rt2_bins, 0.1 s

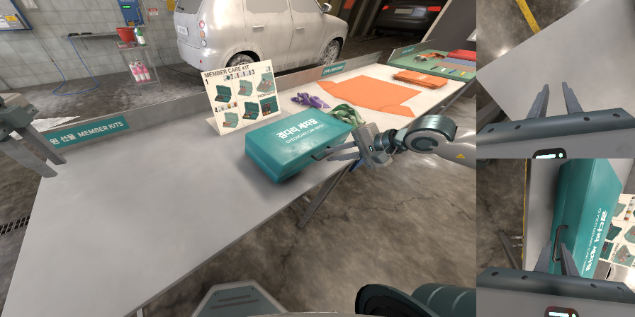R 529 -410 930, 58 29 -76, 69 34 64, 22. L 468 433 1042, 0 0 -100, 99 10 0, 34. Base. Head -7 45. Camera 135 -10 1348, 70 -9 -71, -12 -99 0

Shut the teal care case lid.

0 122 126 138 125 132 130 212 128 128 128 128 128 128 187 128 128 128 128 128
